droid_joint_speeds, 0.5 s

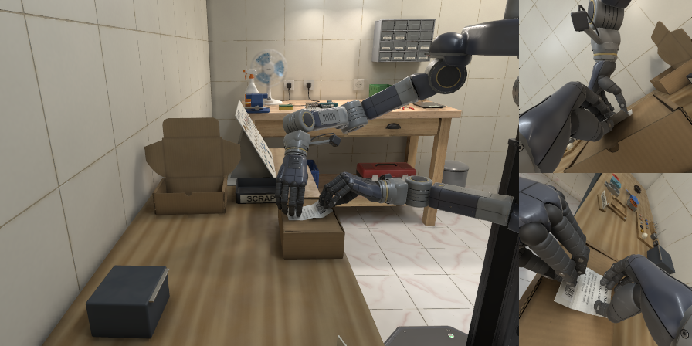R joints 15 64 -73 65 81 -62 -41, 545 42 888, 3 1 -100, 17 98 2, 28, tips 15 25 124, 21 69 126, 4 69 125, -13 69 122, -27 71 109. L joints -17 -12 -22 101 -95 -39 91, 471 37 903, 80 0 -60, -60 0 -80, 0, tips 15 -40 124, 21 -53 125, 4 -52 126, -12 -47 121, -27 -50 110. Torso joints 586. Base. Camera 646 926 1289, 0 -95 -32, -100 1 -1

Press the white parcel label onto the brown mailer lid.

[0.00, 0.00, 0.00, 0.00, 0.00, 0.00, 0.00, 0.70, 0.000, 0.000, 0.000, 0.000, 0.000, 0.000, 0.000, 0.000, 0.000, 0.000, 0.000, 0.000, 0.000, 0.000, 0.000, 0.00, 0.00, 0.00, 0.00, 0.00, 0.00, 0.00, 0.82, 0.000, 0.023, 0.001, 0.000, -0.015, 0.002, 0.000, -0.018, 0.000, 0.000, -0.025, 0.002, 0.000, -0.028, 0.000, -0.001, 0.000, 0.000, 0.000]
